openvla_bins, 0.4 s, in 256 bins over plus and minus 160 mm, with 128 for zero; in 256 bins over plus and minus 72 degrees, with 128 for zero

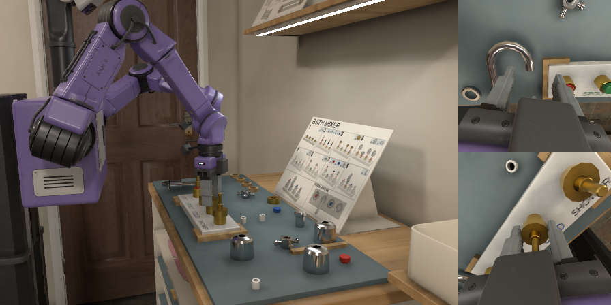R -49 128 1119, 1 99 17, -42 16 -89, 40. L -61 36 1357, 1 98 18, 7 18 -98, 60. Base. Camera 395, -1 -98 -17

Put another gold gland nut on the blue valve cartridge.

128 128 128 128 127 128 136 128 128 128 128 128 128 162 128 128 128
